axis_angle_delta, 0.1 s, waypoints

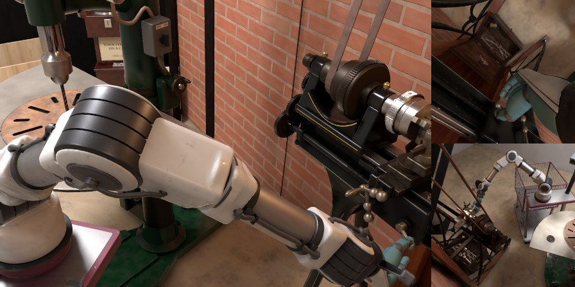R 388 -839 945, 82 -57 -5, -4 3 -100, 30, tips 15 24 124, 21 69 126, 4 69 126, -12 70 121. Camera -241 -648 1568, 80 22 -56, 27 -96 0

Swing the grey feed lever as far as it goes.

position: 1.9 -1.3 -0.3; rotation: 0.86 0.45 -0.25 0.2; gripper: 3.1; thumb: 0.0 0.0 -0.1; index: 0.0 0.0 0.0; middle: 0.0 -0.1 -0.1; ring: 0.0 0.0 0.0
